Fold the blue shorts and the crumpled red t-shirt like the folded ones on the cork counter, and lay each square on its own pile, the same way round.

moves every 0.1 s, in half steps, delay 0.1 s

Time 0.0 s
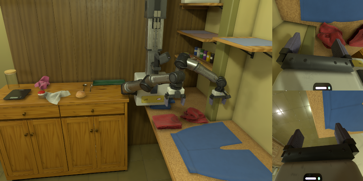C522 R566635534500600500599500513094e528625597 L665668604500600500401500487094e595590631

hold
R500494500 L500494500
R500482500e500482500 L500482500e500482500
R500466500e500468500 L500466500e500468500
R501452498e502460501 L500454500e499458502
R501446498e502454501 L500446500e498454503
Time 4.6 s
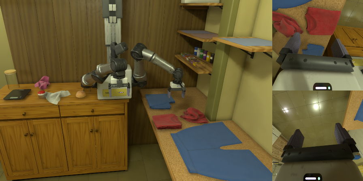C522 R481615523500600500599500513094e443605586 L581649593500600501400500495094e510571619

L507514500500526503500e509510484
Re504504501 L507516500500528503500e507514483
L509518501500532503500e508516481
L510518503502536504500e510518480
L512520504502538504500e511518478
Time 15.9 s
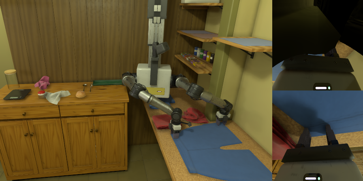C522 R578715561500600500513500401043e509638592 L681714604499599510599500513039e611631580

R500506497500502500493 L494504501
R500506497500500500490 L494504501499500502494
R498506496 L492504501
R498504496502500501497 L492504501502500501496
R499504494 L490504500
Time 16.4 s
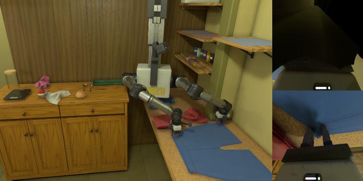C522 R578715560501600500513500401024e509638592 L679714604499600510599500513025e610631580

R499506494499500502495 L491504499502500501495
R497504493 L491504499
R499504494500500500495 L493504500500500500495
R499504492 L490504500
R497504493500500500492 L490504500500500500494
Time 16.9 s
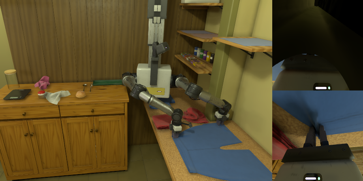C522 R579715559500600500513500401015e510639592 L678714603499599510599500513015e608631580

R497504493500500500493
R497504493 L493504500502500501495
R497504493499500502495 L493504500
R497504493 L493504500
L493504500
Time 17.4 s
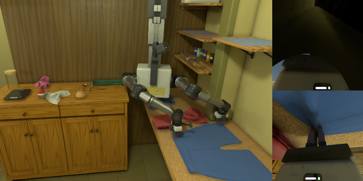C522 R579715558500600500513500401006e510640592 L677714603499599510599499513003e607631580

R496504495
hold
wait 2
R495498497500500497500 L495496497
R497494498499500494500 L496488495
R497488498500502493500 L496482492
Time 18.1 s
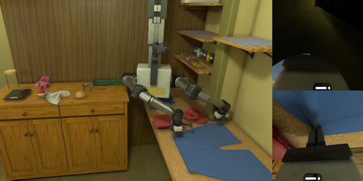C522 R579714557501600500513500401004e510640592 L676714603499599511599500513003e606630580

R500484500500502493500 L499478492
R502480501500500493500 L500474490
R500480500502500494500 L500470490
R499480502503500492500 L499470492
R500478503501500491500 L497470493
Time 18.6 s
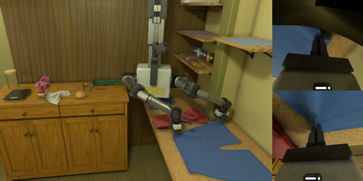C522 R579710557507600501513500401004e506638592 L676707601499599511599500513003e604627581

R500478503500500493500 L499468494
R500478503500500493500 L498468496
R501478506501500491500 L498466499
R498478506501500491500 L497466500
R497480508501500491500 L497464500
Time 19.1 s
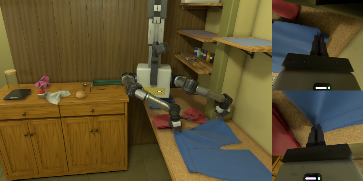C522 R579704558515599501513500401004e501635591 L675698599499599511599500513003e601622582

R499478512501500491500 L496460502
R498478513501500491500 L498458503
R498478513501500491500 L498458503
R497476515503500490500 L498456503
R498476516503500490500 L498456503
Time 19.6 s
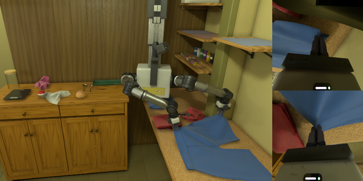C522 R579698561523597502512499401004e495632591 L675688600499599511599500513003e598615584

R496476516501500491500 L495456504
R497476518501500491500 L495456504
R497476518501500491500 L496456502
R497476518501500491500 L499454502
R497476515501500491500 L499456502
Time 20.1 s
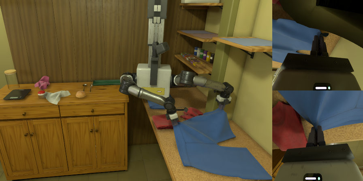C522 R578692566532595504512500401004e489629591 L673675601499599511599500513003e595609587

R497474515501500491500 L496458502
R497474518502498494500 L496458502
R496472516501498496500 L497456500
R497470518501500496500 L497454500
R496468519 L497452500
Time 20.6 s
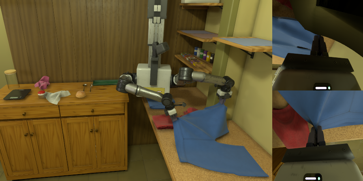C522 R577685570538593505513500401004e483626592 L673663601499599511599500513003e593603590

R494470518502500497500e485478507 L497454500
R496470519 L497456500
R497472518500500497500 L497460500
R497476515500500497500 L497462500
R496480512501500496500 L497470500
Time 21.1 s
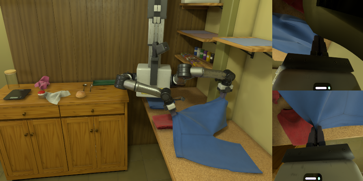C522 R576676575540591505513500401004e480620593 L672651601499599511599500513003e591598593

R499484509 L499478502
R499492504 L500488500
R500498503
hold
hold
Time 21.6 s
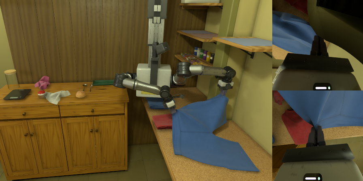C522 R576673577542591505513500401004e478619594 L671646601499599511599500513003e590596595

hold
hold
hold
hold
hold
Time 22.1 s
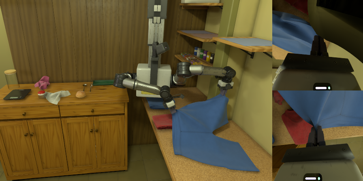C522 R576673577542591505513500401004e478619594 L671646601499599511599500513003e590596594

hold
hold
hold
hold
hold
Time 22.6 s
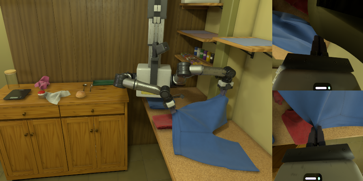C522 R576673577542591505513500401004e478619594 L671646601499599511599500513003e590596594

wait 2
R501496498 L500492500
R504494498 L500486500
R504492498 L498480499
R504492498 L497476500
R505490496 L497472500
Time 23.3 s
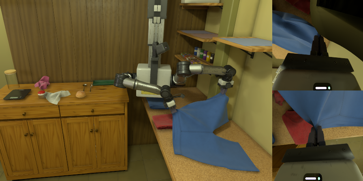C522 R576672577542591505513500401004e479619594 L671643601499599511599500513003e590595595

R507490497 L498470499
R507490497 L498470499
R505490496 L499470502e498482513
R505490496 L497472500
R506492495 L498472499
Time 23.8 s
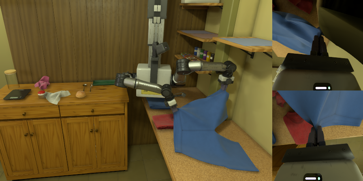C522 R578670576542591505513500401004e480618594 L670635601499599511599500513003e589592598

R505492496 L500474500
R506492499 L499478502
R506494499 L497484500
R504496498 L498486499
hold
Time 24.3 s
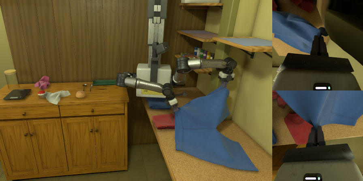C522 R579668575542591505513500401004e482617594 L670629601499599511599500513003e589590600

hold
hold
hold
hold
hold
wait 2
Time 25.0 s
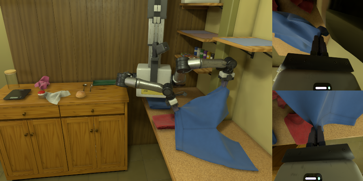C522 R580668575542591505513500401004e482617594 L670629601499599511599500513003e589589600

hold
hold
hold
hold
hold
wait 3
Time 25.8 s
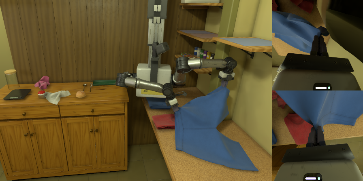C522 R580668575542591505513500401004e482617594 L670629601499599511599500513003e589589600

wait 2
R494502501 L499504494498494499500
R489504502 L497512490498488499500
R485506504 L495518487498486499500
R485506504 L493520485498486499500
R482508504 L494520484498486499500
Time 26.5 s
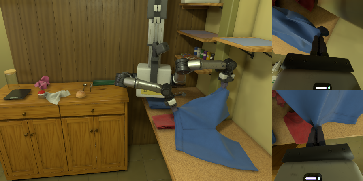C522 R577669576542591505513500401004e480617594 L669632599499600509598499521003e589591598

R480508503 L494522481497486498500
R482508504 L492524480497488498500
R483508503 L492524480498488499500
R484508501 L494522481498486499500
R487508501 L497520480498484499500
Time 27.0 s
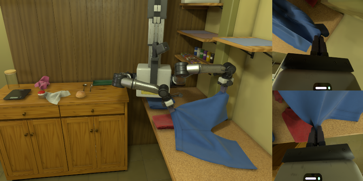C522 R573671576542591505513500401004e475618594 L667638594499600508594499533003e587597595

R488508499502502501500 L497518480498482499500
R490510497502504504500 L496518478497480498500
R491510496501504506500 L498518476497478498500
R492510494501504506500 L499520474497476498500
R493512493501504506500 L500518473496476499500
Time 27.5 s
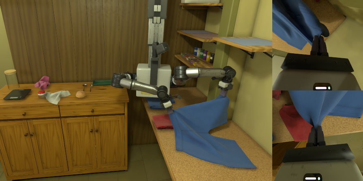C522 R570674576539592505510501401004e474619594 L666643588499600505587498550003e586602592

R493512493501504506500 L499518474497476500500
R493510493501504506500 L499516474498478499500
R493510493501502506500 L499516474497478498500
R493510493499502504500 L499514477497476498500
R495510494501504506500 L500512480497476498500
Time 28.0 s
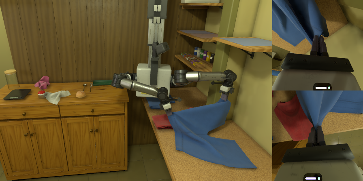C522 R568677574535594505507502400004e475619594 L666648581499600502573499568003e585608589

R496506495501504506500 L502510484496478499500
R496504495501504506500 L501506488496480499500
R497502498 L499504494498486499500
L500500497
hold
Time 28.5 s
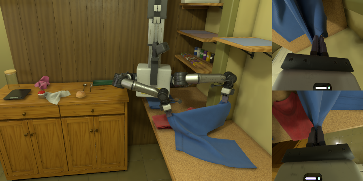C522 R567678573531595504505503400004e476619594 L666650577500600500561500579003e585611588

hold
hold
hold
hold
R500500500
hold
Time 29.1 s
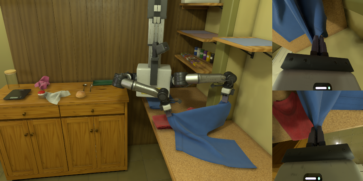C522 R567678573531595504505503400004e476619594 L666650577500600500561500579003e585611588

hold
R502500497500502500500e503492502 L502500494499490502500
R508500496500504497500 L504500484497480500500
R512500494501506496500 L506498475497474500500
R513500492501506496500 L504496471496472499500
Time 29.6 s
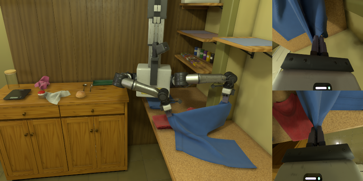C522 R568678572532595504503503400004e477618594 L667650576500600499555501583003e586612587

R515500489501506496500 L506496467496472499500
R517502490501506496500 L507498466494474501500
R518502488501506496500 L507498463494474501500
R518502488501504496500 L507498463497472500500
R517500487502506494500 L506496460497472500500
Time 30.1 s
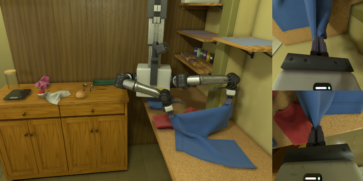C522 R572679570536593503498504400004e480620593 L668649567500600495532505594003e589614586

R517500487502506494500 L508496459494474501500
R517502487501506496500 L508498459494474501500
R515502486501506496500 L506500460494474501500
R513504485 L506502457494474501500
R510506483500504500500 L505504455493474503500
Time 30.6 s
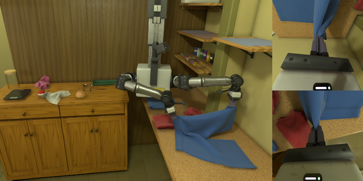C522 R577679566540592502493505400004e483622592 L670649556501600492508508599003e593616584

R511508481500504503500 L505510449492472504500
R512508479500504503500 L505514445490472503500
R511510478500504503500 L505518445490474503500
R509512477500502503500 L504522444490474503500
R509514477500502503500 L505524442492474504500
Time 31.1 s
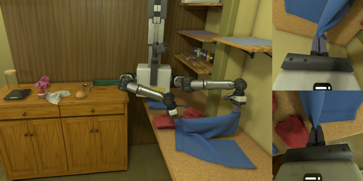C522 R580682561539592501490506401004e488625592 L672652542501599485482515597003e598620583

R509512477500504503500 L505524445492474504500
R508510479502504504500 L506522450490474503500
R507510480502504504500 L504520456490474503500
R506510485500504503500 L504514464490472503500
R505506489500504503500 L503510472490474503500
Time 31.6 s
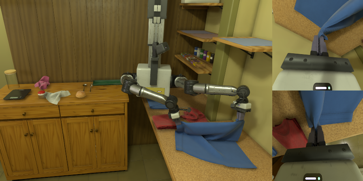C522 R582685555536593502487507401004e494629591 L673658528502598478458521589003e604624582

R502502494 L502506484494484501500
L500504493499494502500
hold
R501500498
hold
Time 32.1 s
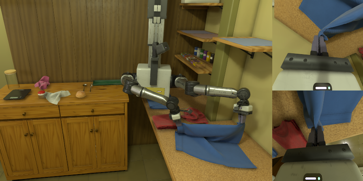C522 R583686553535594501486507401004e496629591 L673660524503597475447523582003e605626581

R500500500 L500498500
hold
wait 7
R497500500 L499500502498498499500 B500501500
R494500501 L496500502 B499503499
R491500499500498500500 L492500501 B499506498
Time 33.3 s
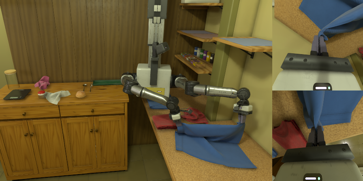C522 R583686553535594501486507401004e496629591 L673660524503597474447523581003e605626581

R491500499 L490498503 B499508498
R490498497 L490498500500498500500 B498509497
R486498499 L489498502 B497510497
R483500500 L485502504 B497511496
R481500499500498500500 L485500504500498500500 B497512496
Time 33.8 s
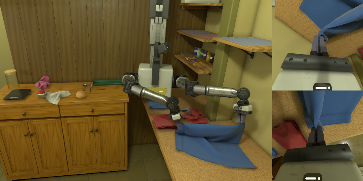C522 R583686553535594501486507401004e496629592 L673660524503597474447524581003e605626581

R481500496 L483498503 B497514496
R480500498 L482498504500498500500 B497515496
R480500498500498500500 L480498503500498500500 B496515495
R477500498 L480500503 B496515495
R475500497502498501500 L479502505500498500500 B497516495
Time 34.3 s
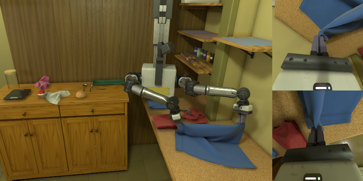C522 R583686553535594501486507401004e498629594 L673660524503597474447524581003e605626582

R479500495 L480500503 B496516495
R481498496500498500500 L482498502500496500500 B496515495
R479502502 L480500503 B496515496
R476500495 L480500500 B496514496
R481500496500498500500 L483498503500498500500 B497513496
